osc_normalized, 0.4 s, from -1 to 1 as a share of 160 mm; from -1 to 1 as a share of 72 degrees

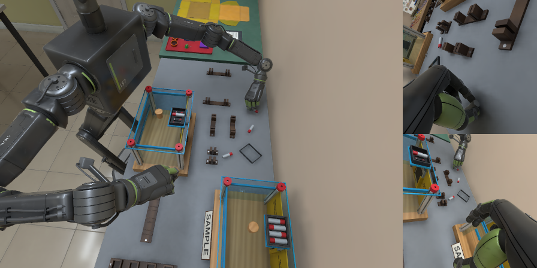R 392 -324 311, 4 9 -100, 42 90 9, 64, tips 15 7 124, 23 86 125, 7 86 125, -10 40 66, -21 39 60. L 542 334 16, 25 -7 -97, 27 96 0, 1, tips 15 -35 124, 16 -58 125, 7 -44 69, -10 -40 61, -21 -40 55. Base. Camera 565 -474 892, -19 52 -83, 92 38 3

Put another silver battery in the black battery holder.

[0.000, 0.000, 0.000, 0.000, 0.000, 0.000, -0.34, 0.000, 0.000, 0.000, 0.000, 0.000, 0.000, 0.000, 0.000, 0.000, 0.000, 0.000, 0.000, 0.000, 0.000, 0.000, -0.004, -0.002, 0.132, 0.000, 0.004, 0.003, 0.99, 0.000, 0.000, 0.000, 0.000, 0.000, 0.000, 0.000, -0.001, -0.015, 0.000, -0.003, -0.008, -0.003, -0.002, -0.014, 0.000, 0.000, 0.000]
